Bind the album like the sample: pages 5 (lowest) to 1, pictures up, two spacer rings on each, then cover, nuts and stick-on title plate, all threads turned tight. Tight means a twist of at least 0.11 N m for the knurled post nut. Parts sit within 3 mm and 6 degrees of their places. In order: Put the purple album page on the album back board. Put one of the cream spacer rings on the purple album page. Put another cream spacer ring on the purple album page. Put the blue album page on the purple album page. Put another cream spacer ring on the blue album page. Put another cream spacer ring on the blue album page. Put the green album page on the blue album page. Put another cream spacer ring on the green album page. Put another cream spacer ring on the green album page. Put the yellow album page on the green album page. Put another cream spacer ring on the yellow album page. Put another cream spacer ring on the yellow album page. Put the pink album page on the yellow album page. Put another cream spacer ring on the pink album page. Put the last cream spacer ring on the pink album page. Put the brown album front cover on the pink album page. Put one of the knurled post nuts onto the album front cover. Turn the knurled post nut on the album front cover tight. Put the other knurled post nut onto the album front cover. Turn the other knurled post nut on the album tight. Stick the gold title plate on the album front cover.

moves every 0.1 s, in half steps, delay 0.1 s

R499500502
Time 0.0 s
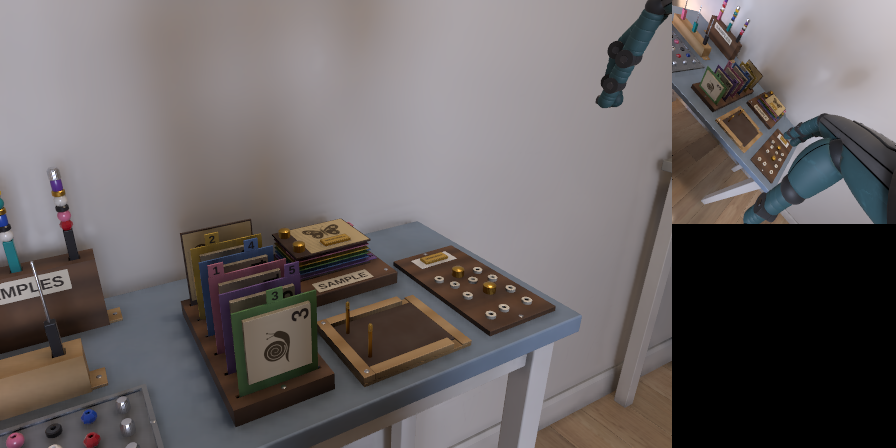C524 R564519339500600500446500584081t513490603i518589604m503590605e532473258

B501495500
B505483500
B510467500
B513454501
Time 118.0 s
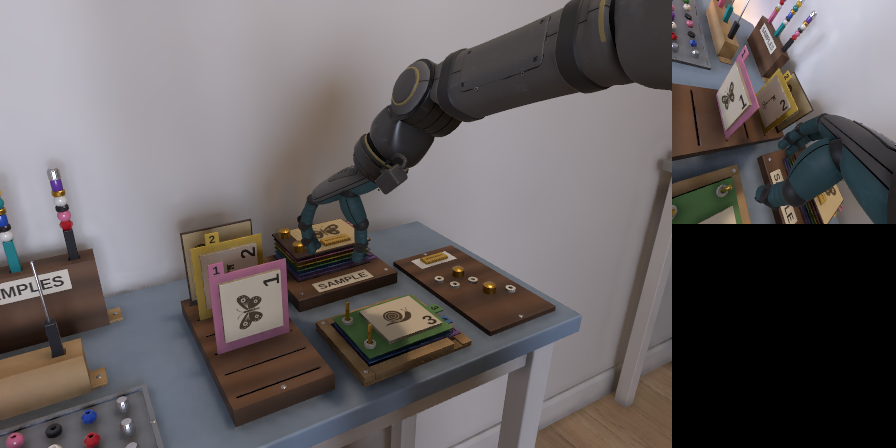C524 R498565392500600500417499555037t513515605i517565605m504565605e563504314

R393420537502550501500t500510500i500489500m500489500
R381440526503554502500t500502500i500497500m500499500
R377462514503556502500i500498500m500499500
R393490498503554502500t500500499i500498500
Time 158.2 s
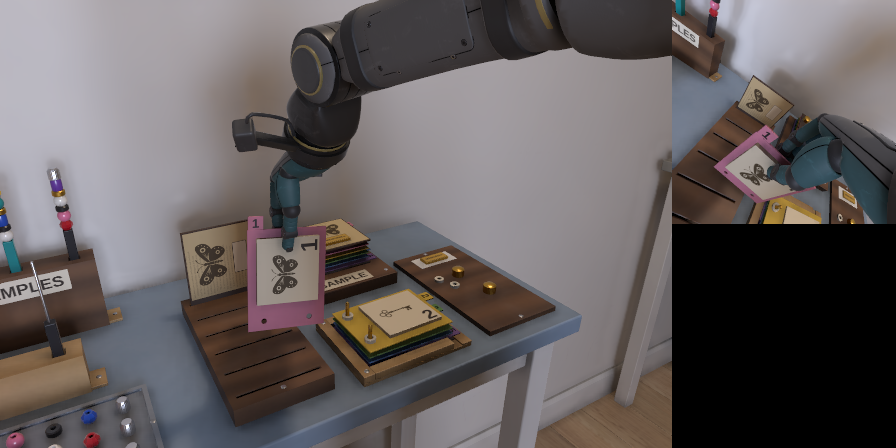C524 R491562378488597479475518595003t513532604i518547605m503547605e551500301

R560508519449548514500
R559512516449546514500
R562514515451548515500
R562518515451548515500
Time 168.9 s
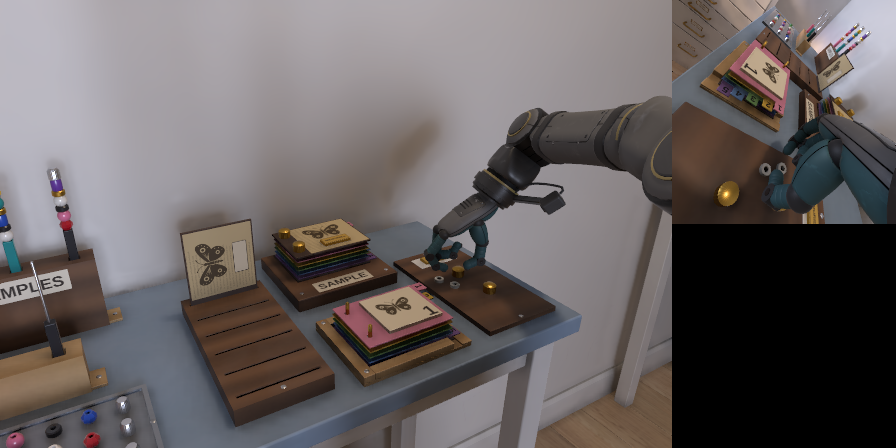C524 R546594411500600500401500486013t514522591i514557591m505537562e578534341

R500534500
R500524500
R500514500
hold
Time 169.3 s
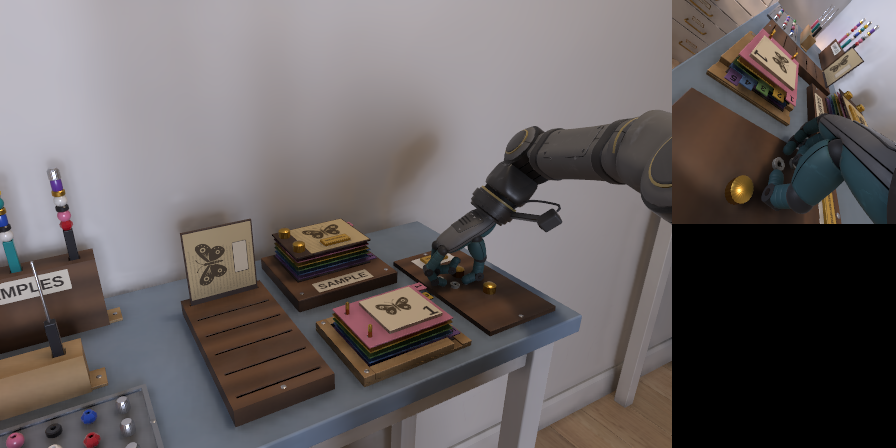C524 R546599411500600500401500486013t514522591i514557591m505537562e578535342

hold
Rt501503500i500498501
Rt500505500i500495501
hold
Rt500503500i500495500
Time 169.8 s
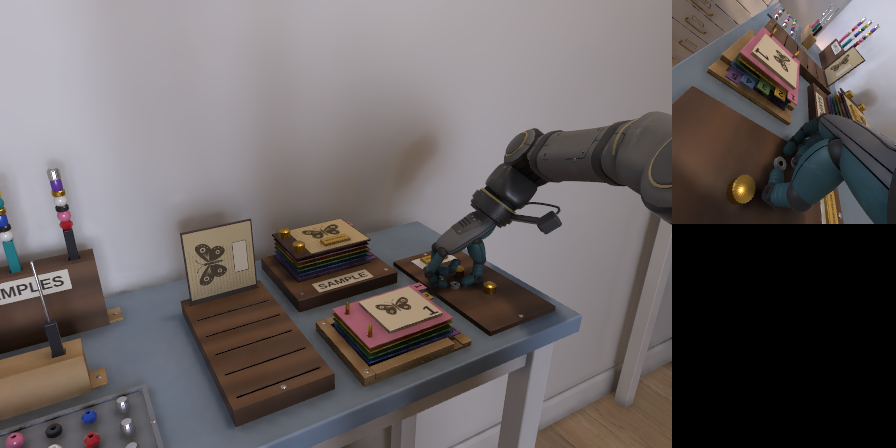C524 R546599411500600500401500486008t514525591i514555592m505537562e578535342

Ri501495500
Ri501495500
Rt500502500i500495500
Rt500499499i500499499
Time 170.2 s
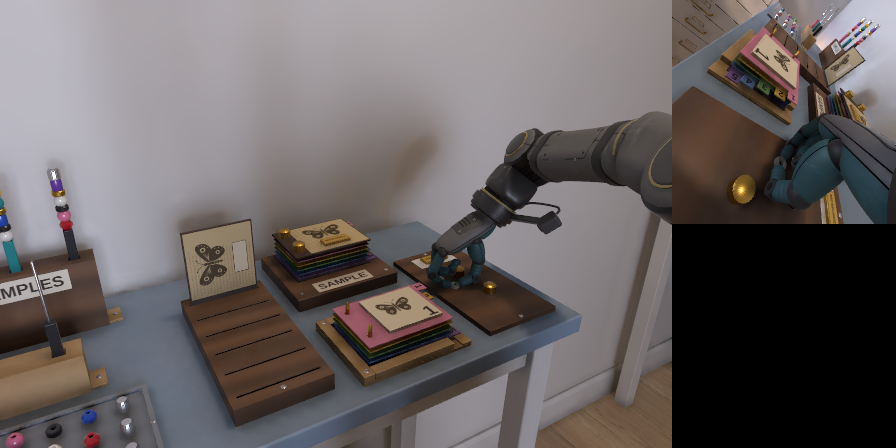C524 R546599411500600500401500486004t514527591i515549592m505537562e578535342

Rt500502498i500498498m500500498
Rt501502498m500500497
Rt501504498i501497499
Rt501503499m500500497
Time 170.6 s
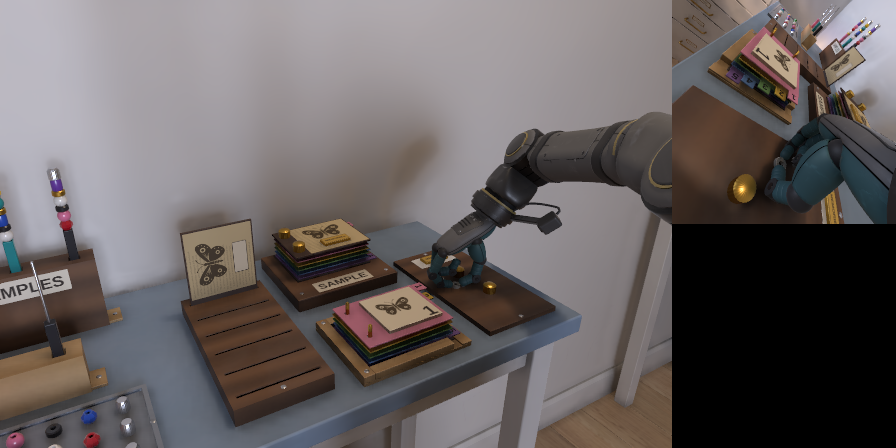C524 R546599411500600500401500486003t515527590i515549591m505537560e578535342

hold
Ri500496499m500500497
Rt500503499
hold
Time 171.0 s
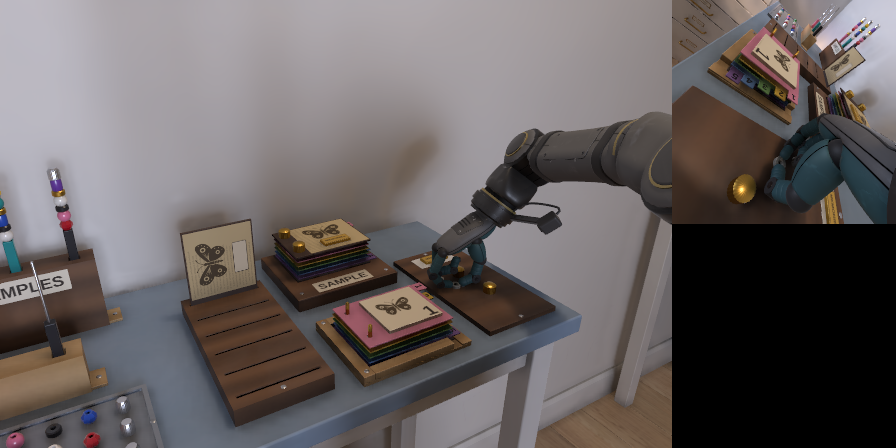C524 R546599411500600500401500486003t515527590i515549591m505537557e578535342

Rt500504499m500500498
R499496502
R500488500
R495476497
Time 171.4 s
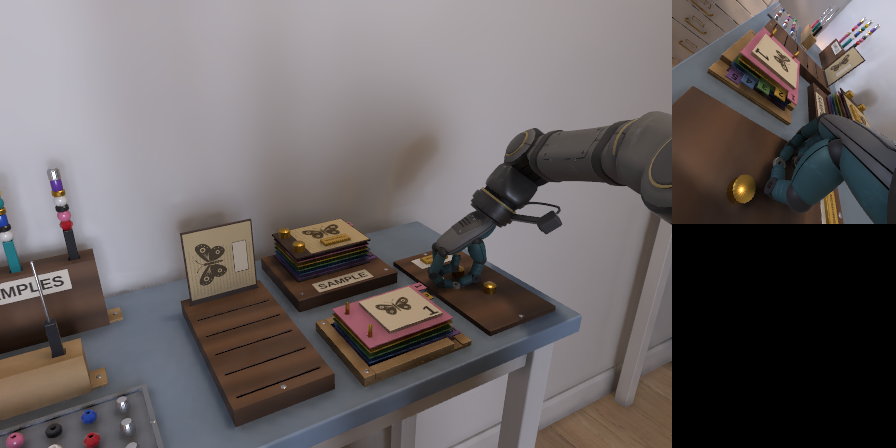C524 R546598411500600500401500486003t515527590i515548592m505537555e578535342

R485464490500502500500
R465452477500510500500
R441444458500524500500i501495498m500501499
R420442436500536500500
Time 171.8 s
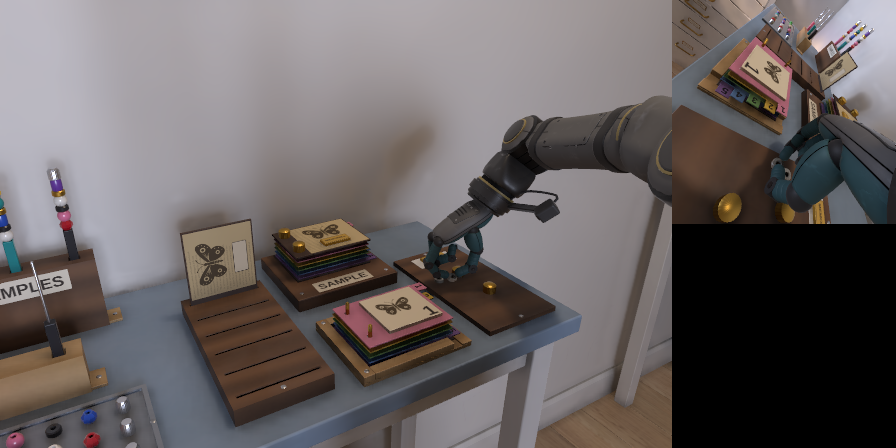C524 R541592408500600500400500491003t515527590i515548592m505537555e578528338

R402444417500546500500
R393452401500548500500
R390462392499550502500
R399480386499546502500
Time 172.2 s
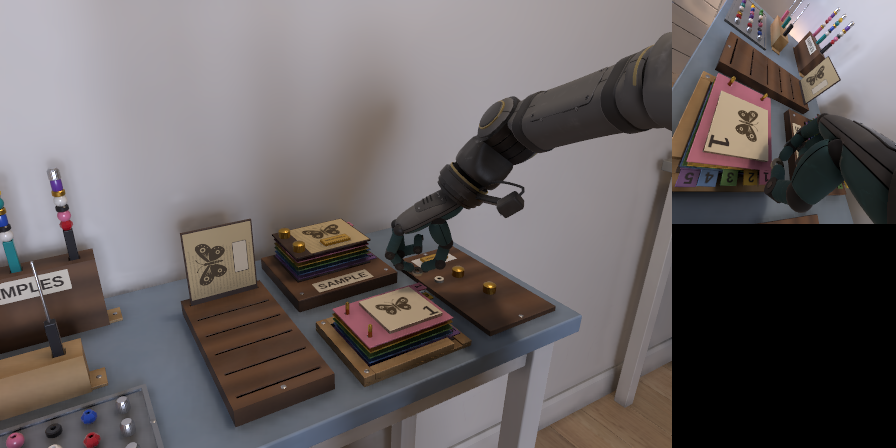C524 R525583393500600501402500517003t515527591i515548592m505538554e573510321

R416496385497540501500
R440512397498530499500
R464522418
R482522444
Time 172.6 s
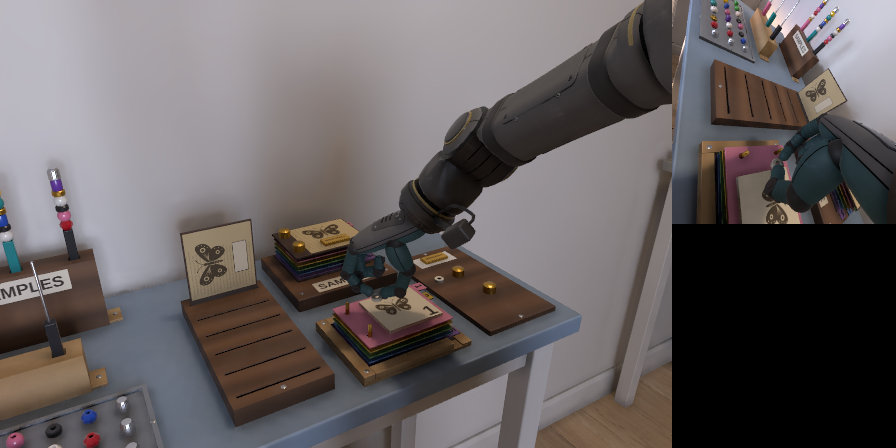C524 R513584376500600500407500537003t515527591i515548592m505538554e562501304

hold
R498506489
hold
hold
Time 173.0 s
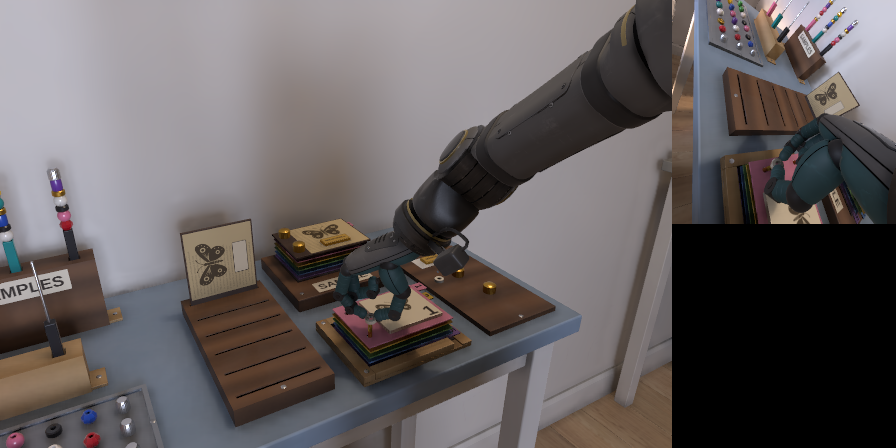C524 R512586372500600500407500537003t515527591i515548592m505538554e560500301

hold
R501504503
R499510502
R499514502
R499518502
R499520502
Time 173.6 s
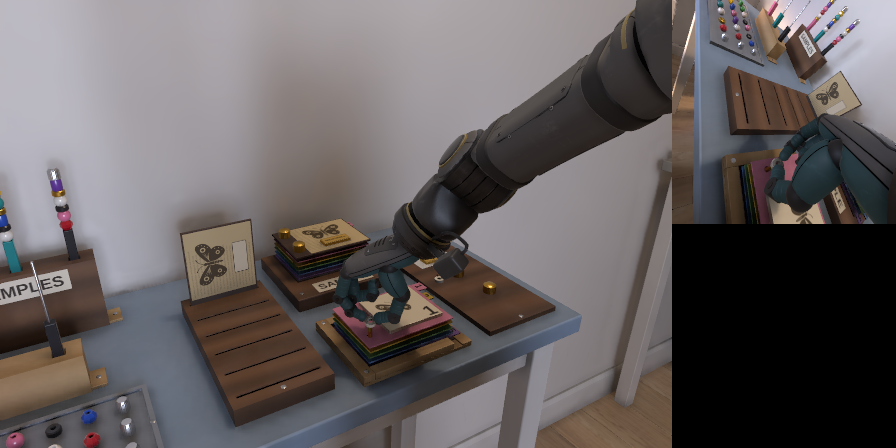C524 R512587372500600500407500537003t515527591i515548592m505538554e561500303

R500520500t500503499i501497498
R500514500t500501500i500499500
Rt500499500i500501500
Rt500498500i500502500
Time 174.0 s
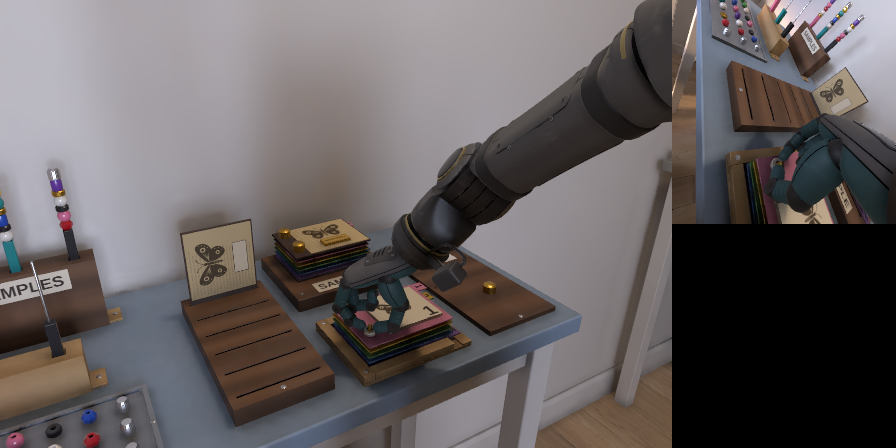C524 R512590372500600500407500537003t515527591i516548592m505538554e563501305

Rt500497500i500503500
Rt500496500i499507500m500499503
Rt500498500i499505500m500500505
Rm500500505
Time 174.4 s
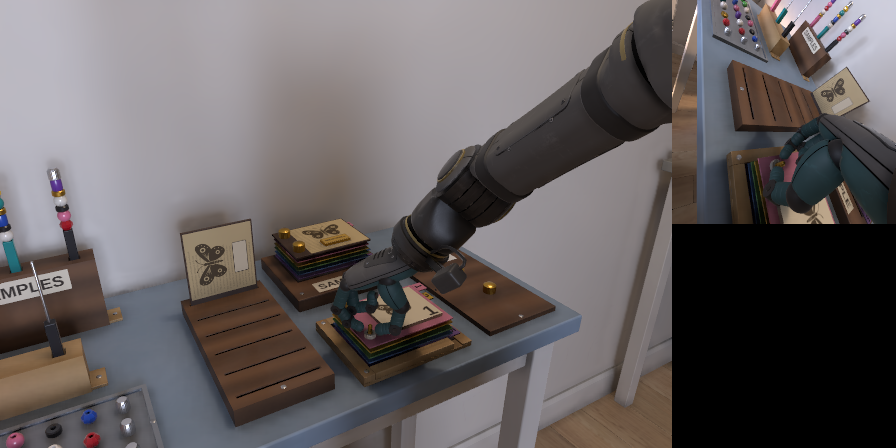C524 R512590372500600500407500537009t515524591i515553592m505537555e563501305

Rm500500505
Rm500499504
hold
hold
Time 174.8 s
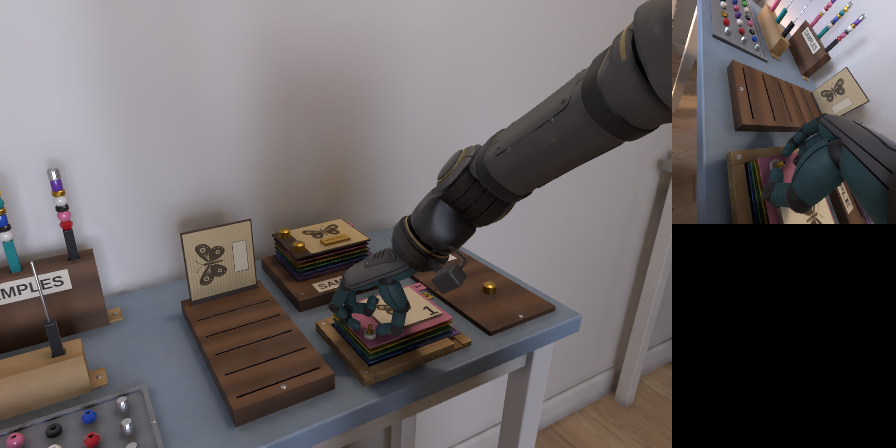C524 R512590372500600500407500537010t515523591i515555592m505536562e563501305

R502482504t500498500i500503500
R506468509
R521464533500504500500
R541476561500506500500e530512530
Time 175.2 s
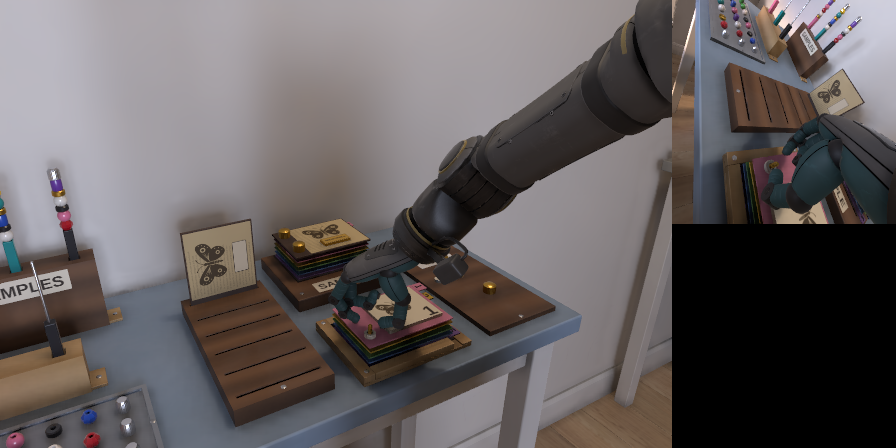C524 R513586373500600500407500537012t515522591i515557592m505536562e562500303

R564490594499510502500
R580500617500512500500
R589508630500512500500
R590514631500512500500
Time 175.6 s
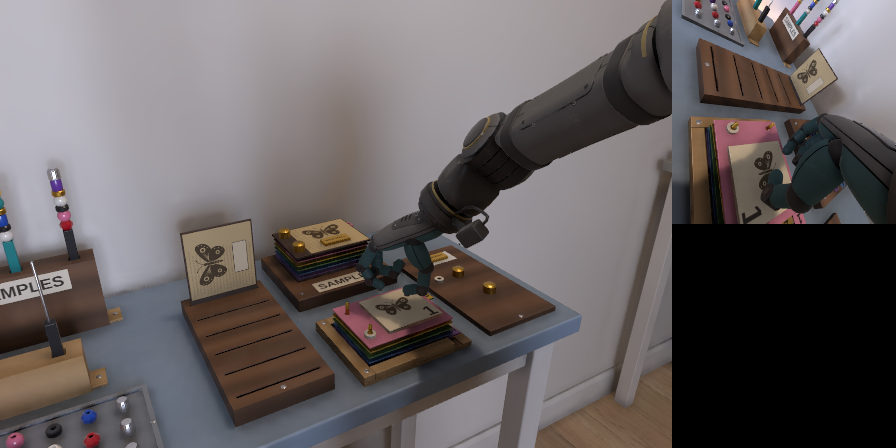C524 R524585391500600500410500543013t515522591i515558592m505536562e570506314

R588520627500512500500
R580524617501510498500
R564524594501508498500
R546522567
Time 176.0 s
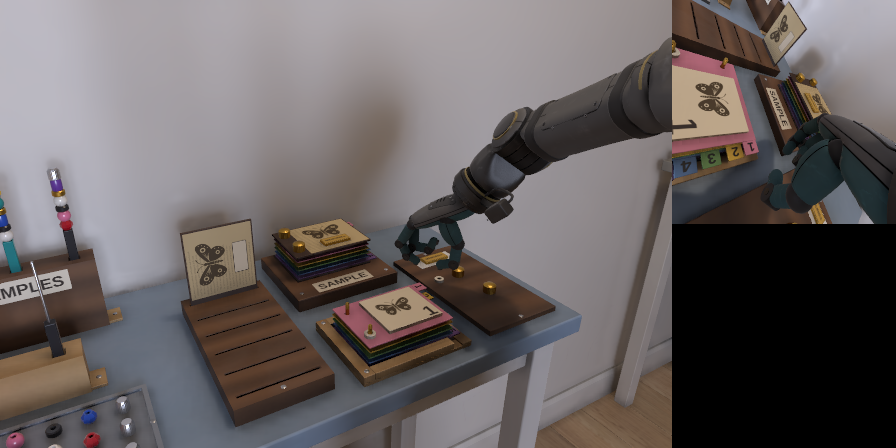C524 R538589410500600499412500548013t515522591i515558592m505536562e575516328

R526514540
hold
hold
hold
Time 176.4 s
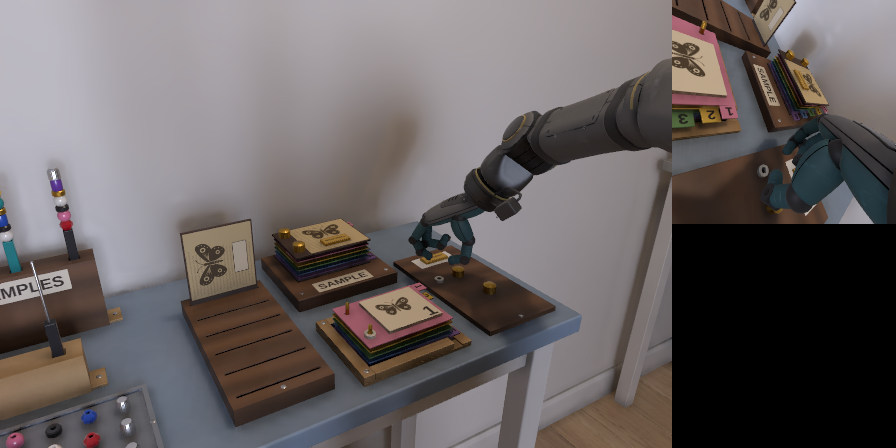C524 R541591415500600500413500549013t515522591i515558592m505536562e576520332

hold
hold
hold
R498498499
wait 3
R499514502
R499530502
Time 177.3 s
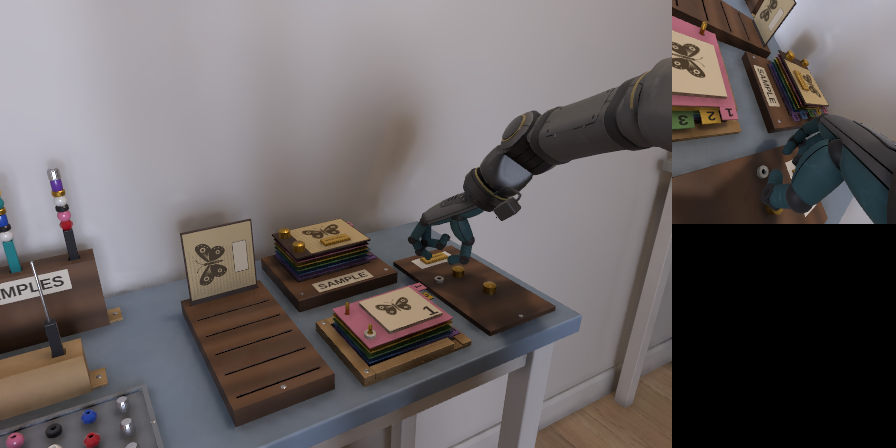C524 R541591415500600500413500549013t515522591i515558592m505536562e576520332

R499542502
R499540502
R500532500
R500524500
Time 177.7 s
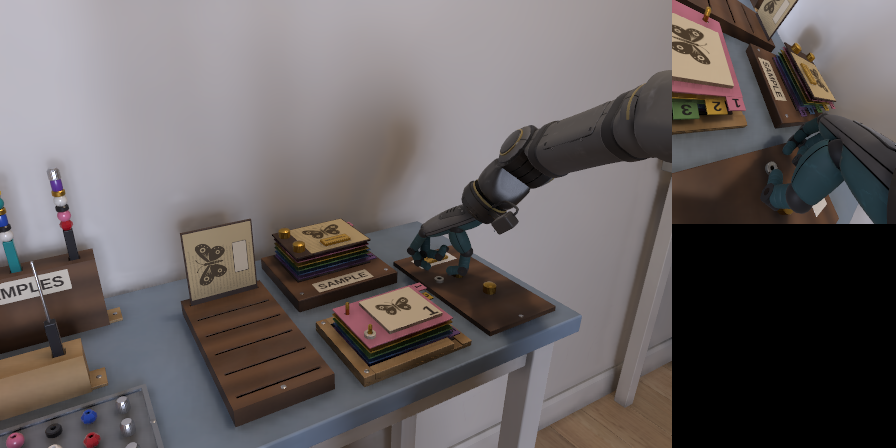C524 R541597415500600500413500548013t515522591i515558592m505536562e577522333

hold
R500506500
hold
Rt500503500i500497500
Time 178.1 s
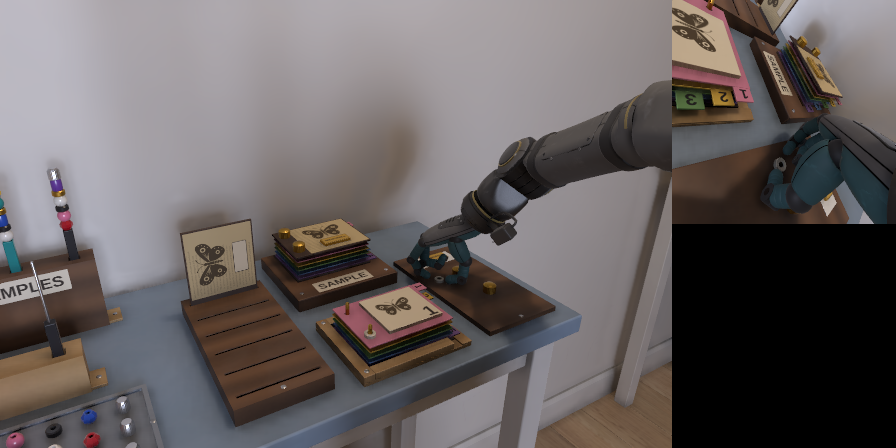C524 R541599415500600500413500549013t515522591i515557592m505536562e577523334

Rt500505500i500495500
Ri500495500
Ri501495500
Ri501495500
Rt500501500i501495500
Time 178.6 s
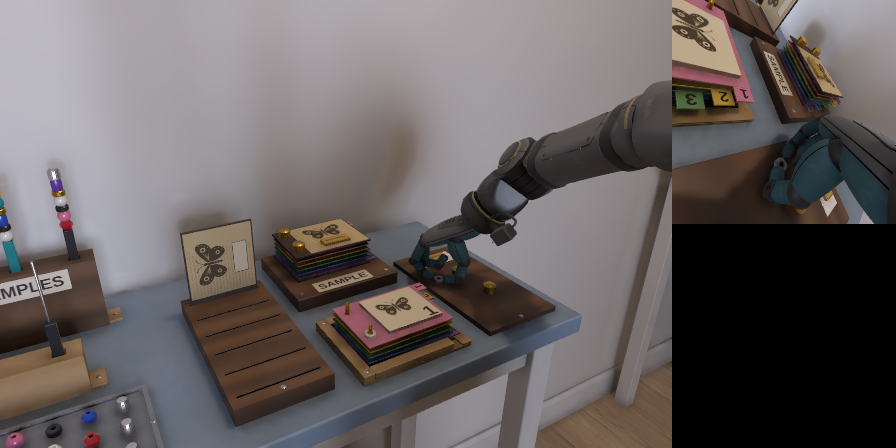C524 R541599415500600500413500549005t515526591i515552592m505536562e577523334

Rt500502500i500495500
Rt500499499i500499499
Rt500502498i500498498m500500498
Rm500500497
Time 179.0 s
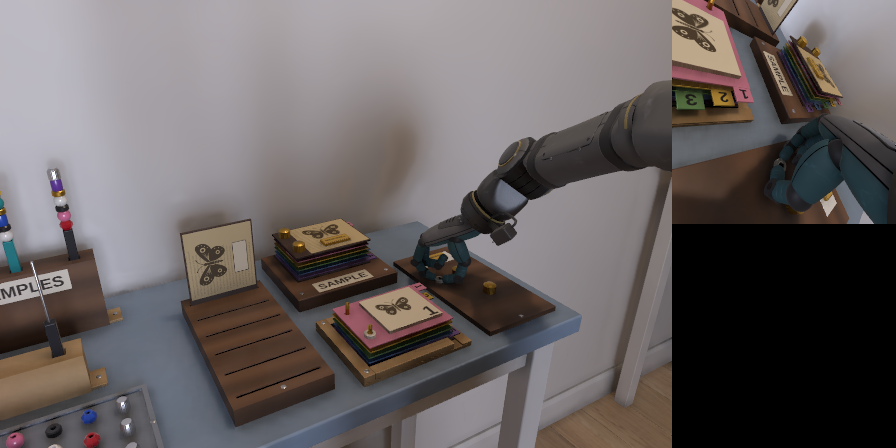C524 R541599415500600500413500549004t514526590i515548591m505536562e577523334

Rt501504499i501496499
Rm500500497
hold
Rt500504498m500500497
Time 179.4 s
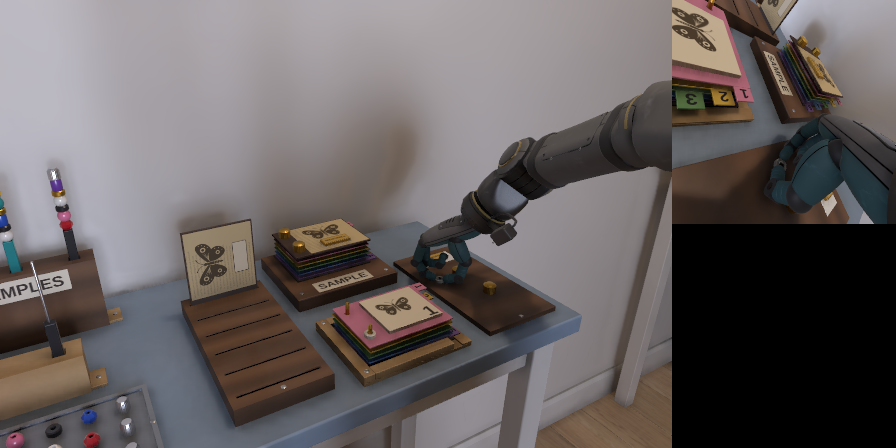C524 R541599415500600500413500549003t515526590i516548592m505536558e577523334

hold
hold
Rm500501498
hold
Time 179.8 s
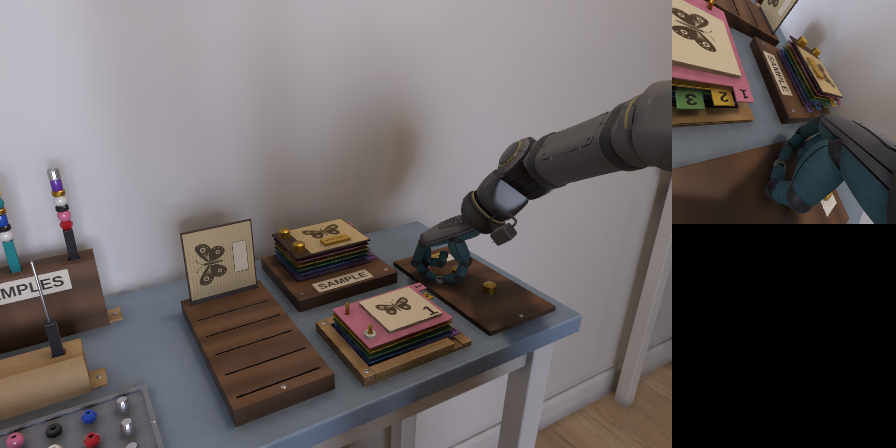C524 R541599415500600500413500549003t514527590i516548592m505537556e577523334

R500494500
R498486499
R491472496
R480462491
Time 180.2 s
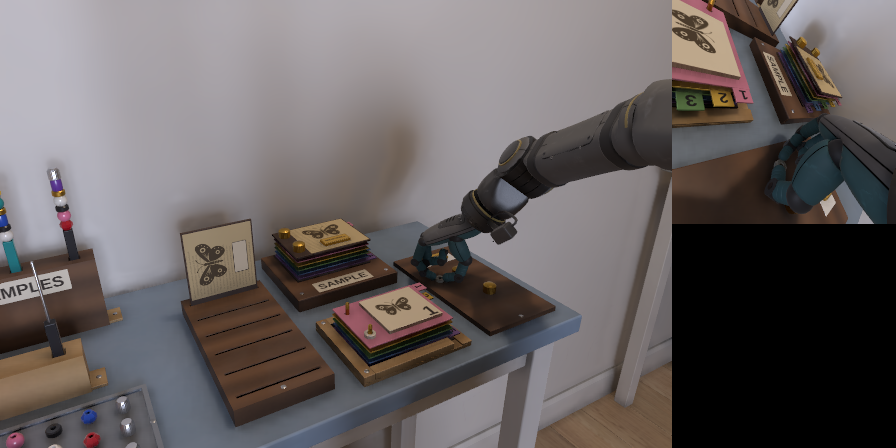C524 R541598415500600500413500549003t514527590i516548592m505537555e577522333

R455456477500496500500
R431452463500492500500
R407452445500490500500
R393456433500490500500
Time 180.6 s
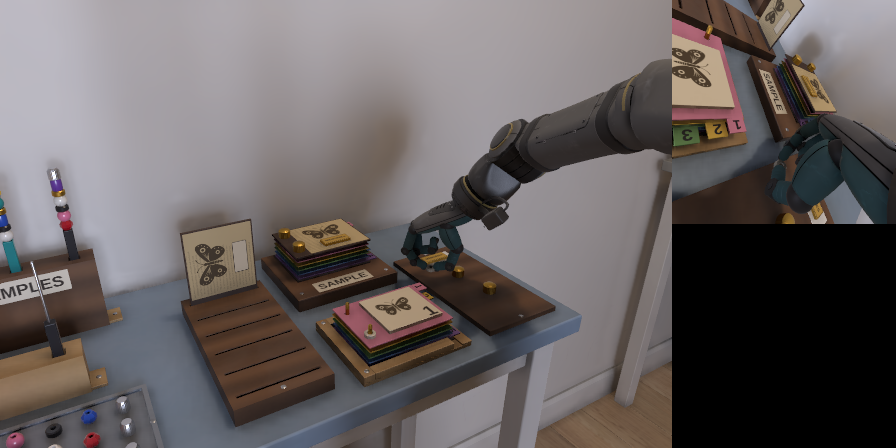C524 R533591411500600500411500546003t514527590i516548592m505537555e573516329

R387462421500488500500
R387472414499488502500
R400484409499488502500t501504499
R416494410
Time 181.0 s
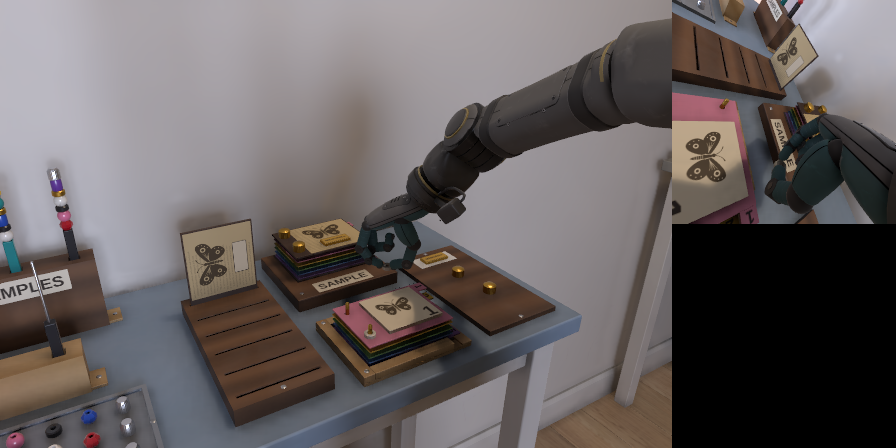C524 R515585398500600500409500541003t514527590i516548592m505537555e567509322

R444504422500494500500
R468508440
R486508464
R497504483
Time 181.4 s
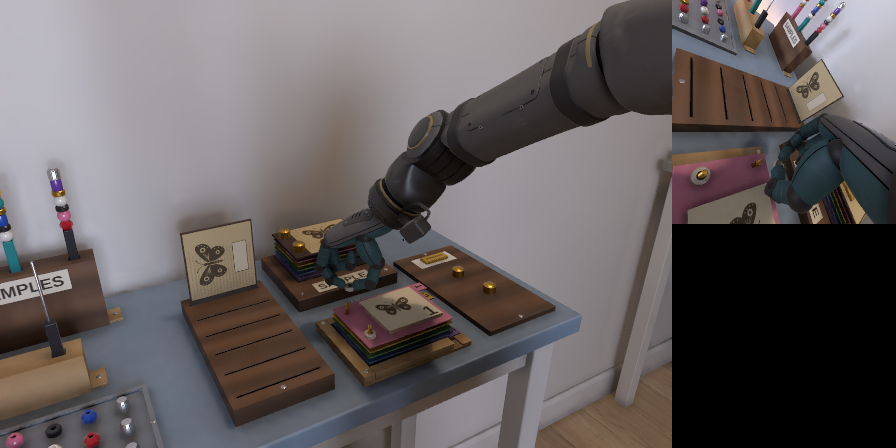C524 R506585385500600500407500537003t515527590i516548592m505537555e564505315

hold
hold
hold
hold
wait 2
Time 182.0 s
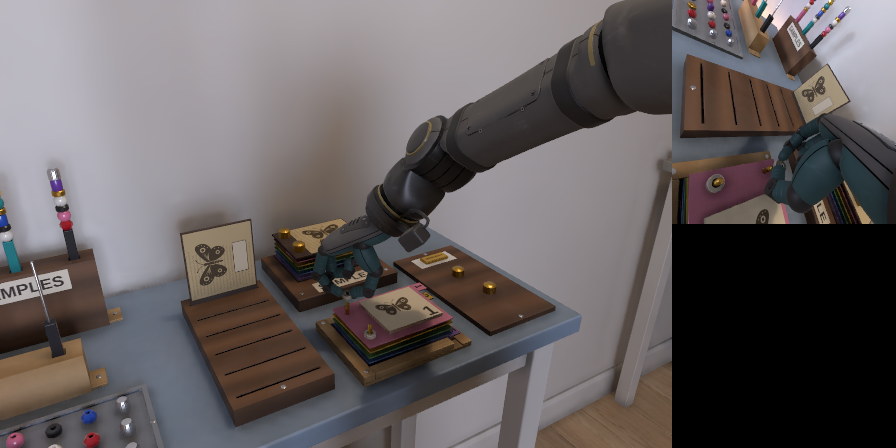C524 R506585384500600500407500537003t515527590i516548592m505537555e564505315

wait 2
R501504498
R501508496
R501512496
R499512497
R498512499t502503499i500496497
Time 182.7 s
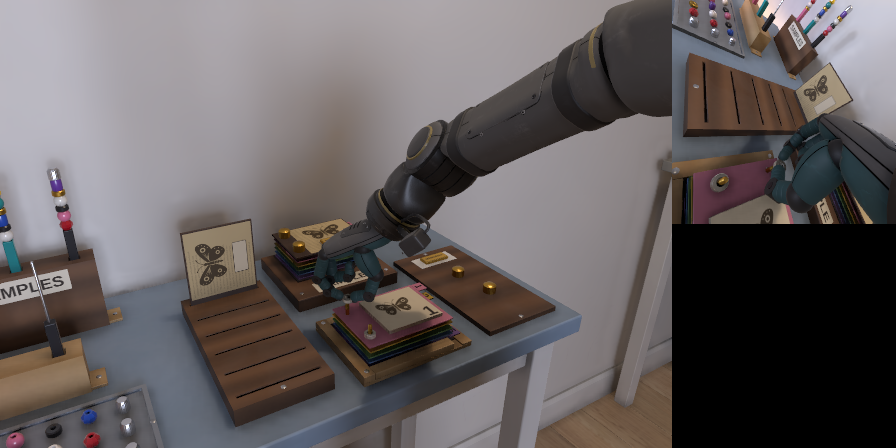C524 R506587384500600500407500538003t515527590i516548592m505537555e564505315

R500514500
R500516500
R500518500t500503499i500497499
Rt499501500i500499500
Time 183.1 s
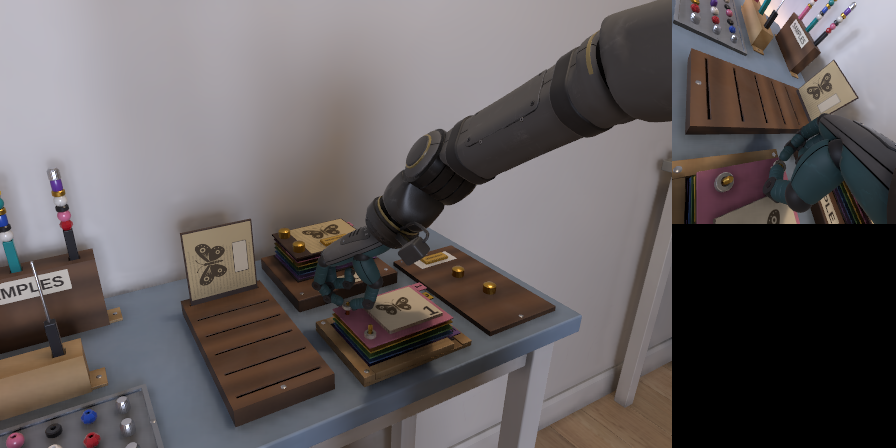C524 R505589383500600500407500537004t516526591i515548591m505537555e565506316

Rt499500500i500501500
Rt500498500i500502500
Rt500497500i500503500
R501500503t499496500i499506500m500499503
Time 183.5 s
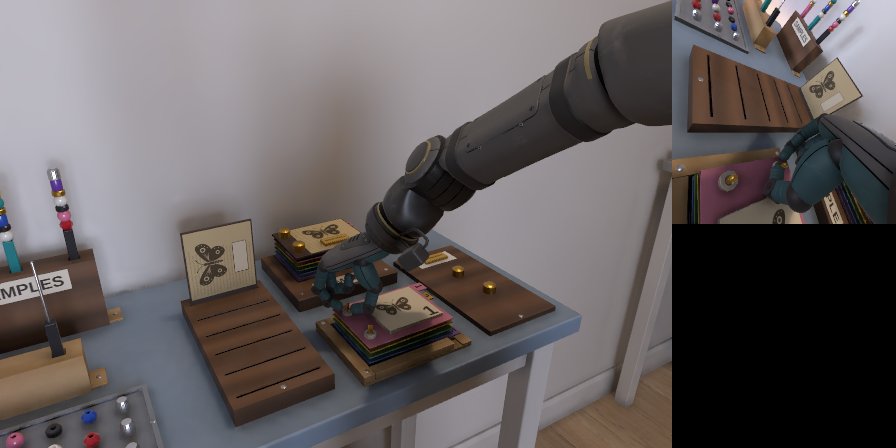C524 R505590383500600500407500537006t515525591i515549592m505537555e565506317

Rt499499500m500500505
Rm500499506
Ri500502500
Rm500500503
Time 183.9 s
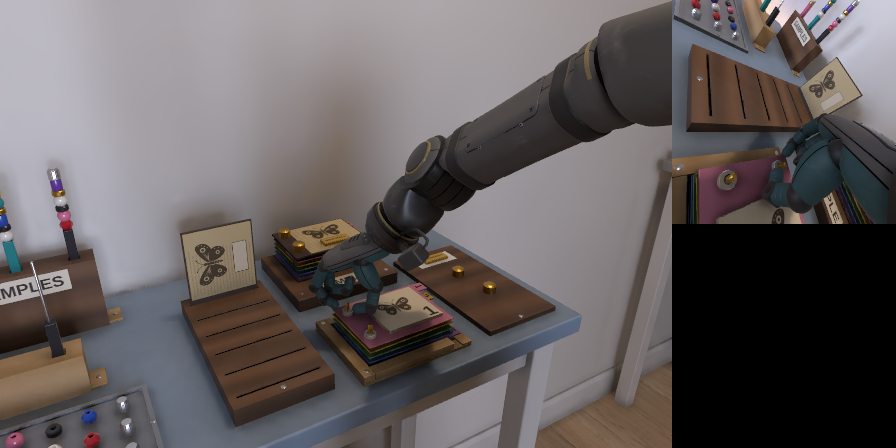C524 R505590384500600500407500537009t514524591i515555591m505536561e565506317

hold
R500500500
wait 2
R500484500t500498500i500502500
R500468500
R500458500
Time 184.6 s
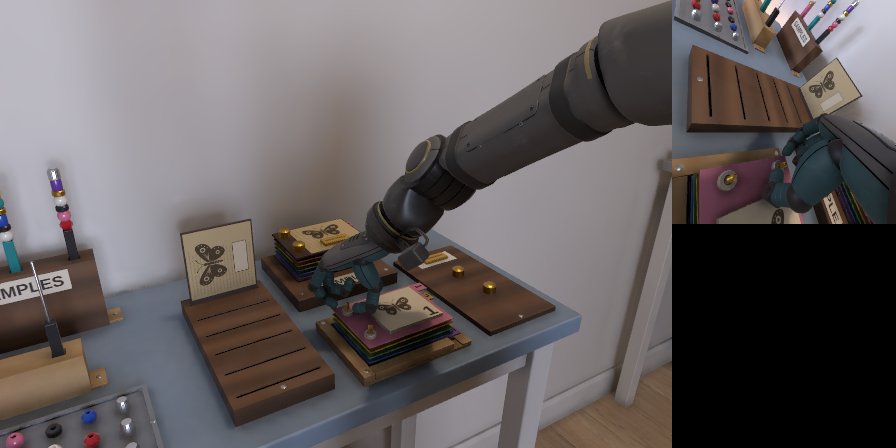C524 R505589383500600500407500537011t514523591i515556591m505537562e565506316

R500460500
R500472500
hold
hold
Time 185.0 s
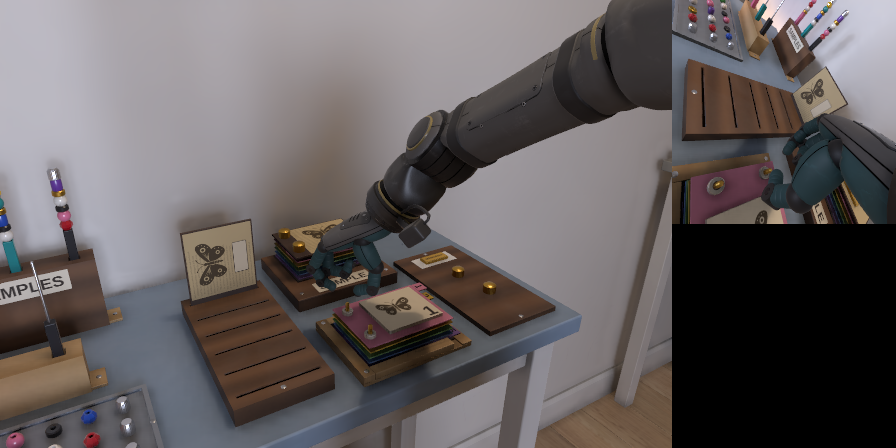C524 R505583383500600500407500537012t514522591i515557592m505537562e564504313

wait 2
Rt500499501i499501502m500500501
Rt500494506i499508508m499501510
Rt500483513i500520513m499508527
Rt500475512i502525510m498532539
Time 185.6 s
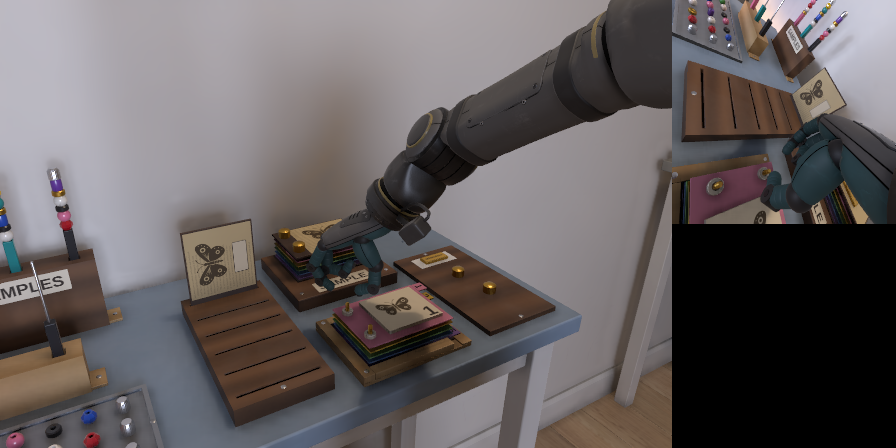C524 R505583383500600500407500537032t514511601i514572603m504539581e564504313

Rt501474506i503520505m499550532
Rt498483500i502512500m499544516
Ri502506499
Rm500510499
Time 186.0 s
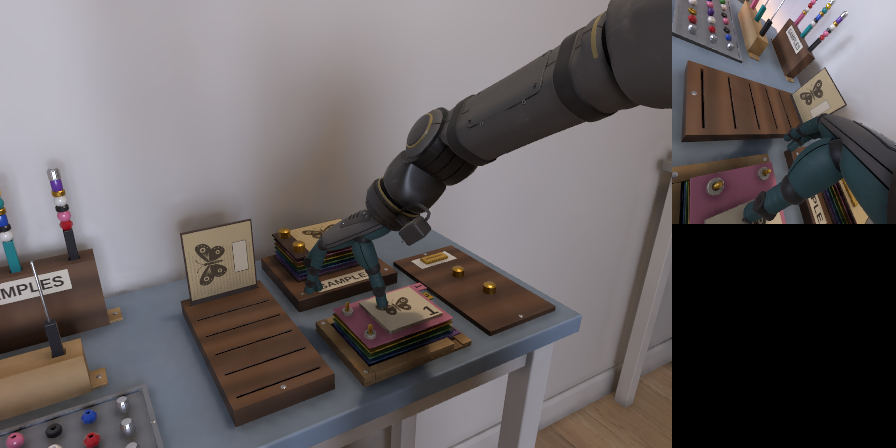C524 R505583383500600500407500537081t513491604i516589604m503586606e564504313

hold
R495492504500504500500t500510501i501495501m500495499
R487478508500512500500t500516501i501490501m500488500
R470458516500524500500t500515501i500489500m500488500
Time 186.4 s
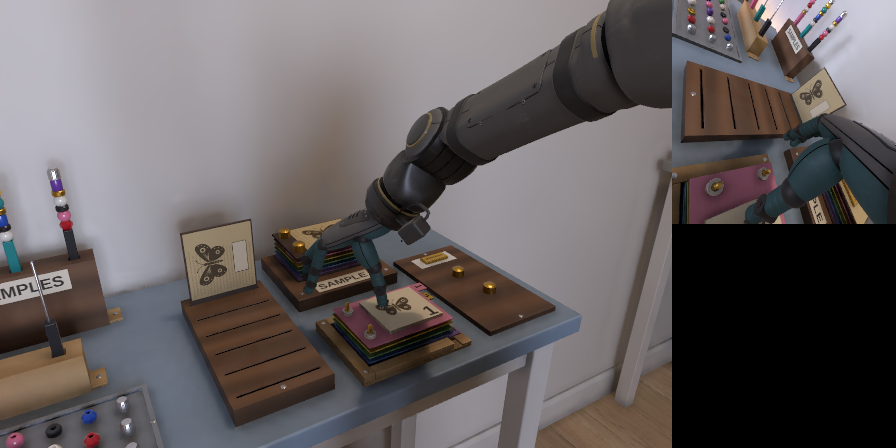C524 R505582384500600500408500539072t513498604i518583606m503584605e563504313

R447440525500536500500t500512500i500492499m500488500
R423426535500546500500t500513500i500492499m500488500
R400418544500552500500t500513500i500488500m500488500
R386416551500554500500t500513500i500488500m500488500
